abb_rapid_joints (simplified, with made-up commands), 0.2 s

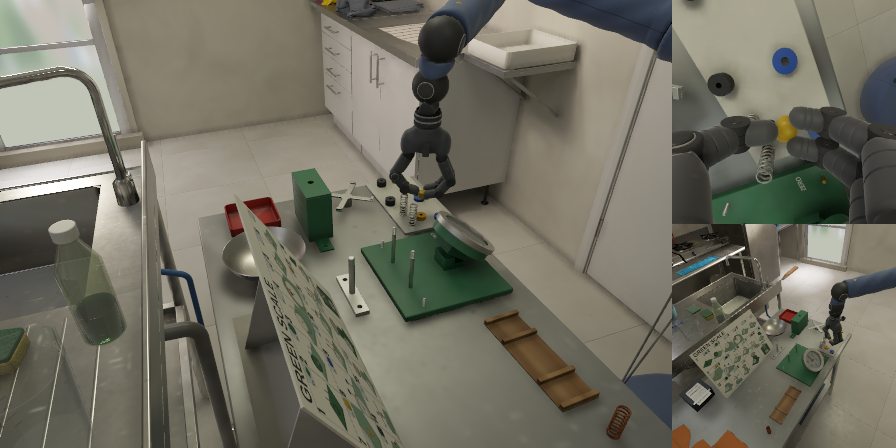R joints 124 64 -128 114 -78 9 -17, 652 -483 58, 0 0 -100, -89 45 -1, 8, tips 0 -17 158, 15 14 160, -15 14 160. Torso joints 568. Base. Camera 1150 414 650, -25 -79 -55, -95 32 -3
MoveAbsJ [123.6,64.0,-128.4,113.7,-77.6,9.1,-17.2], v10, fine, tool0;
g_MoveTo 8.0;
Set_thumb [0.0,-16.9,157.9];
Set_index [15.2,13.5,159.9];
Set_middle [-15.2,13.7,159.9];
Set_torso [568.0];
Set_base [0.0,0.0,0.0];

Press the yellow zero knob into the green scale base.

MoveAbsJ [124.3,62.0,-126.5,115.6,-78.4,11.3,-17.9], v200, fine, tool0;
g_MoveTo 0.0;
Set_thumb [0.0,-13.8,156.7];
Set_index [15.2,9.5,158.9];
Set_middle [-15.2,10.6,158.5];
Set_base [0.1,0.0,0.0];
